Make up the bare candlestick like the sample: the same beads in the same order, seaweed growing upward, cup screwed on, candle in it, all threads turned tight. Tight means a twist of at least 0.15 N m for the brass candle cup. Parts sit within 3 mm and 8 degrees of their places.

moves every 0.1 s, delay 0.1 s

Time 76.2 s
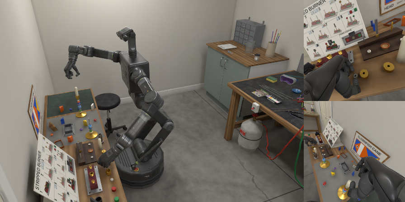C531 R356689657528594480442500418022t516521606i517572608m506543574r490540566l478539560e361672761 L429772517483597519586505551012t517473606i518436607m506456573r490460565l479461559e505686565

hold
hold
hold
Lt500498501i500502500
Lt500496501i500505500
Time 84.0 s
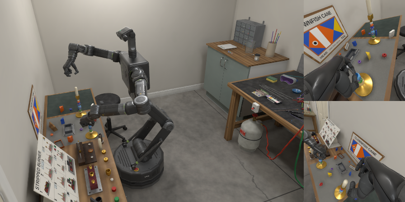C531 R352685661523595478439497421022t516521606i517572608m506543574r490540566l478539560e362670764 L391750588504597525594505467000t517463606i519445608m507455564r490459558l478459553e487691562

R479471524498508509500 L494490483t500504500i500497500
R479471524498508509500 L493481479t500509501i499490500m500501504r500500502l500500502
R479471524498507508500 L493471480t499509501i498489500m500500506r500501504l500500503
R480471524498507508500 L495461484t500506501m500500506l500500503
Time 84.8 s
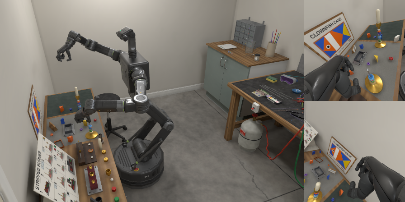C531 R334663678497596472426479436022t516521606i517572608m506543574r490540566l478539560e367662775 L388731577503597524595505469014t517474607i517432608m506456573r490461563l478459557e486689562

R480471524498508509500 L533489480498482498500r500500502
R480472523499508508500 L535495480498480498500
R479472523498508508500 L535497479498479498500r500499501l501502502
R479472523498508508500 L534496480498480499500
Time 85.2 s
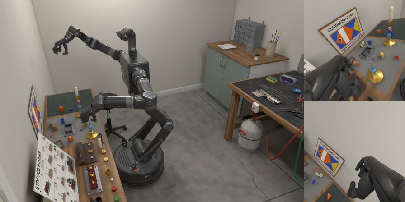C531 R326652687483594471423469444022t516521606i517572608m506543574r490540566l478539560e370658778 L400726568499598522600502492014t517474607i517432608m506457574r490461565l478459558e500684564

R479473524498507508500 L534496480498480499500l501501501e536490514
R482477520499506507500 L534496480498480498500e534493515
R487483515499505506500 L534496480498480498500
R493490508 L534496480498480498500
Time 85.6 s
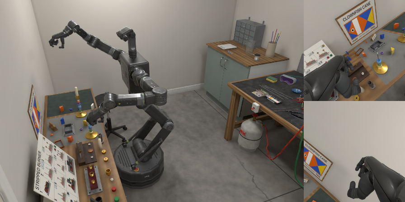C531 R317641696471591471422460453022t516521606i517572608m506543574r490540566l478539560e371656780 L413725559495598519598501520014t517474607i517432608m506457574r490460566l479461560e515680569

R497496504 L534497480498480498500
L534496479497480498500
L534496479497480498500
L533496480498480498500
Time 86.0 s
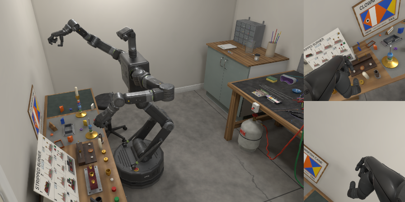C531 R315639697468590471422458455022t516521606i517572608m506543574r490540566l478539560e372655780 L426724551493599514589500546014t517474607i517432608m506457574r490460566l479461560e526676576

L534497480498479498500
L534500481499480497500
L536503482500480496500e515494515
L538510484502481495500e512496513
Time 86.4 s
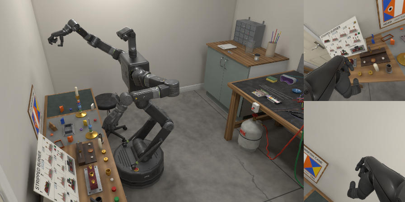C531 R316639697468590471422457455022t516521606i517572608m506543574r490540566l478539560e372655780 L440723542492599510573499569014t517474607i517432608m506457574r490460566l479461560e534673583

L540516487503482494500
L541526491506484492500
L540534495509486491500
L538541500512489490500
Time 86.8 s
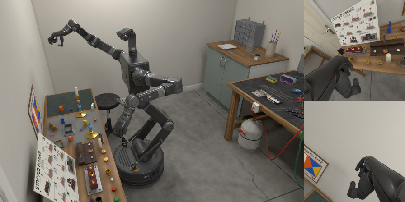C531 R316639697468590471422457455022t516521606i517572608m506543574r490540566l478539560e372655780 L455730537497599513553491584014t517474607i517432608m506457574r490460566l479461560e539670588

L535545504513491490500
L532548507513493490500
L529549508513494491500e492504491
L525550510512494492500e491507489
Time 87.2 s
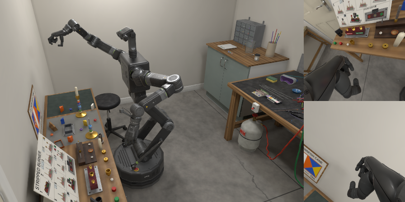C531 R316639697468590471422457455022t516521606i517572608m506543574r490540566l478539560e372655780 L470747538507595529539470587014t517474607i517432608m506457574r490460566l479461560e538669587

L520552512510495493500e489508487
L514554515508496494500
L508555518506496495500
L501555520504497497500
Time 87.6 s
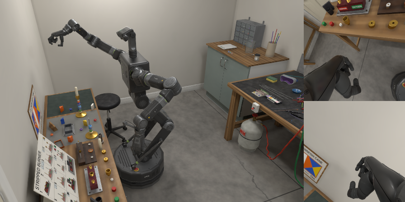C531 R316639697468590471422457455022t516521606i517572608m506543574r490540566l478539560e372655780 L479768542513589544530454584014t517474607i517432608m506457574r490460566l479461560e533671582

L496554522502498498500
L492553522500498499500
L490553523
L489552523499499500500
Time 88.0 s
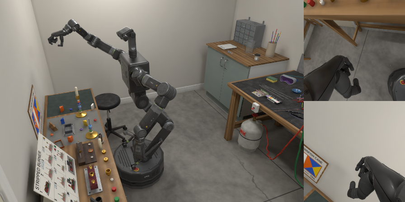C531 R316639697468590471422457455022t516521606i517572608m506543574r490540566l478539560e372655781 L479789551515586548525450583014t517474607i517432608m506457574r490460566l479461560e523676574

L489552523500499500500
L489552523499499500500
L488552524499498500500
L486550526498498500500
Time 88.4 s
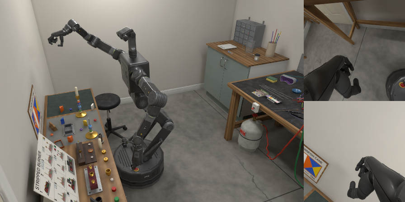C531 R316639697468590471422458455022t516521606i517572608m506543574r490540566l478539560e372655780 L474813560514587548524450583014t517474607i517432608m506457574r490460566l479461560e504690565

L485548527
L485543528497499501500
L484540528496499502500
L484536529495499502500
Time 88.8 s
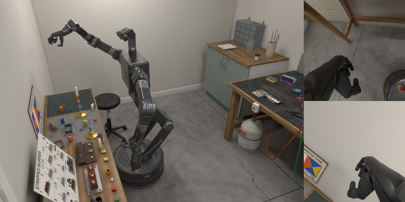C531 R315639697468590471422458455022t516521606i517572608m506543574r490540566l478539560e372655780 L469830570514587547523451584014t517474607i517432608m506457574r490460566l479461560e493702564

L483535529495499501500
L482534530494500501500
L481533531494500501500
L481533531494500502500e481539520
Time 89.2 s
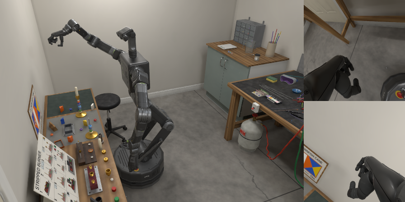C531 R316639697468590471422458455022t516521606i517572608m506543574r490540566l478539560e372655780 L463845581511590541523457587014t517474607i517432608m506457574r490460566l479461560e486717569

L481533531494500502500
L481533531494500502500
L483531530494500501500
L485526526495500501500
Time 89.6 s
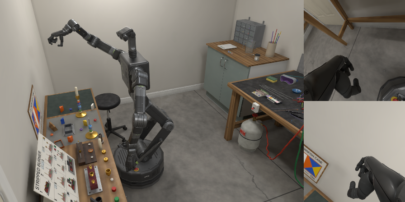C531 R315639697468590471422458455022t516521606i517572608m506543574r490540566l478539560e372655780 L456858593509593534524464590014t517474607i517432608m506457574r490460566l479461560e480732578

L489519518
L495510510498500500500
L498503504
hold
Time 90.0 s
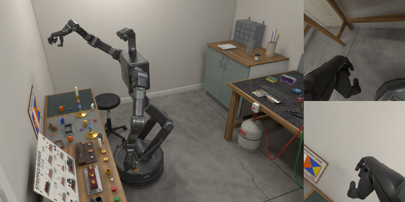C531 R315639698468590471422458455022t516521606i517572608m506543574r490540566l478539560e372655780 L451866600509595530525469592014t517474607i517432608m506457574r490460566l479461560e476742586

hold
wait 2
L500500499
L500501498
hold
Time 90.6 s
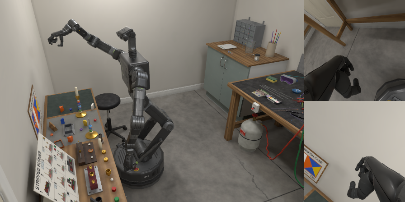C531 R315639698468590471422458455022t516521606i517572608m506543574r490540566l478539560e372655780 L451867600509595530525469592014t517474607i517432608m506457574r490460566l479461560e475742587

hold
L500499500
hold
B500499500
B502491500
B504477500
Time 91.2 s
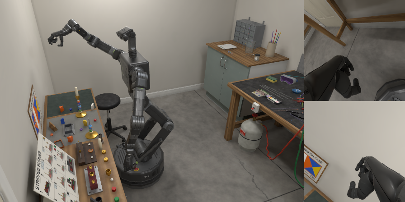C531 R315639698468590471422458455022t516521606i517572608m506543574r490540566l478539560e372655781 L451867600509595530525469592014t517474607i517432608m506457574r490460566l479461560e475742587

B506466500
B506466500
B504477500
hold
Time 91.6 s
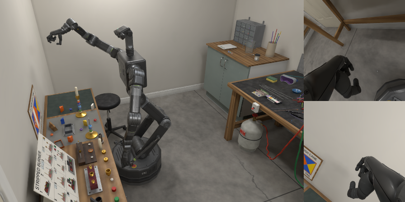C531 R307640712468590471421458455022t516521606i517572608m506543574r490540566l478539560e366655792 L444866613509595529525470592014t517474607i517432608m506457574r490460566l479461560e469742597

hold
hold
hold
hold
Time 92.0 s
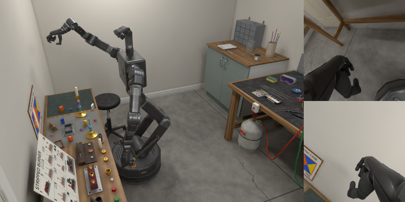C531 R309639707468590472422458454022t516521606i517572608m506543574r490540566l478539560e364655792 L445867611508595530525469592014t517474607i517432608m506457574r490460566l479461560e468742599

hold
hold
hold
hold
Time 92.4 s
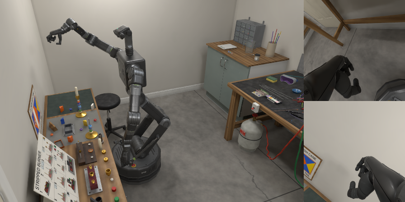C531 R308639711468590471422458455022t516521606i517572608m506543574r490540566l478539560e365655793 L444867613509595529525469592014t517474607i517432608m506457574r490460566l479461560e468742599

hold
hold
R500500501 L500500501
R499503501e499505499 L500503501e507505501
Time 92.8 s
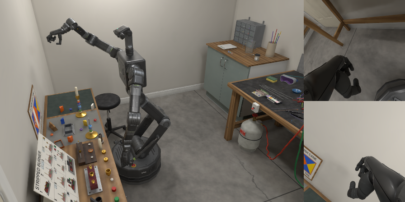C531 R308639710468590471422458455022t516521606i517572608m506543574r490540566l478539560e365655793 L444867612509595530525469592014t517474607i517432608m506457574r490460566l479461560e468742599

R499508500e498510499 L500507501e513511502
R500513500e497516498 L502511499e516516502
R500516500e496519498 L501515500e515519502
R500520500e495524498 L501520500e513524503
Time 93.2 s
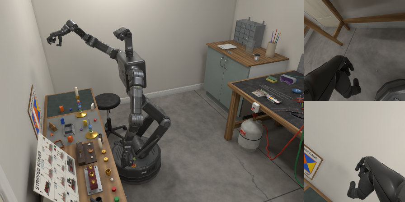C531 R308643710468590471422458455022t516521606i517572608m506543574r490540566l478539560e364658792 L444870612509595530525469592014t517474607i517432608m506457574r490460566l479461560e472746600

R499525500e495527499 L500524501e512528504
R499528500e494529500 L500527500500500500500e511530506
R498528500500500499500e494529501 L501528501e509530506
R499527500e494528500 L501526501e507528505
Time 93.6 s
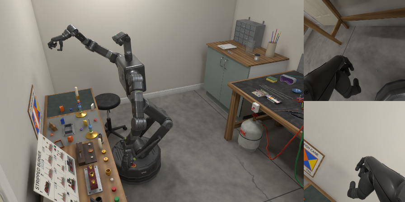C531 R308653710468590471422458455022t516521606i517572608m506543574r490540566l478539560e362669792 L445881613509595530525469592014t517474607i517432608m506457574r490460566l479461560e477756601

R499525500e494526500 L501524500500500500500e506526503
R500521500e494524499 L500521500e506524501
R500521500e494524499 L501521500e506524500
R499523500e493526499 L501522500e505525500
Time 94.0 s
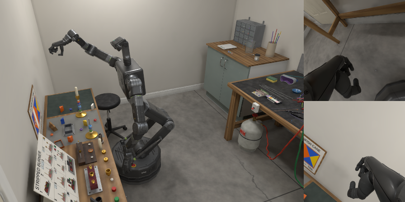C531 R307663709469590471421458455022t516521606i517572608m506543574r490540566l478539560e360679792 L445890613509595530525468592014t517474607i517432608m506457574r490460566l479461560e479767603

R499523500e493526499 L501522500500500500500e505525500
R499523500e493526498 L501523501e504525501
R500522500e492526498 L501522500e504524501
R500522500e492525498 L500521501500500500500e504524501
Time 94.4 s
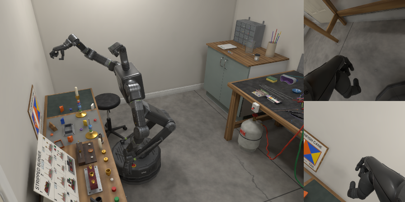C531 R307673709469590471421458455022t516521606i517572608m506543574r490540566l478539560e357690792 L445899613510595530524469592014t517474607i517432608m506457574r490460566l479461560e481776603

R499522500e492525498 L500521501e504524500
R499524500e492526498 L501523501e504525501
R500523500e491526498 L501523500e503525500
R500522500500500499500e491526497 L501522500e504524500
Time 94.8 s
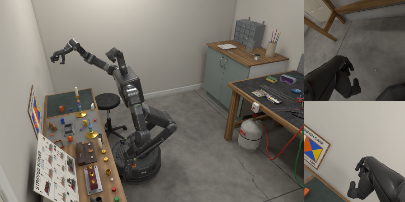C531 R307683709469590471421458455022t516521606i517572608m506543574r490540566l478539560e353703791 L446909613510595530524468592014t517474607i517432608m506457574r490460566l479461560e483788603

R500522501e491526497 L500522500500500500500e504525500
R500522500e490527497 L501522500e504525500
R500524500e490528497 L500523500e503525500
R500523500e490527497 L501523500e503525501
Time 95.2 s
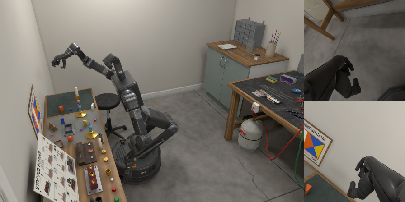C531 R306691709469591471421459455022t516521606i517572608m506543574r490540566l478539560e350710791 L446917613510595530524468592014t517474607i517432608m506457574r490460566l479461560e484796603

R500521501e490526497 L500522501500500500500e503524501
R501520501e490526496 L500521501e504524501
R501521501e489526495 L500521500e504524500
R501522500e489527495 L501522500e504525501
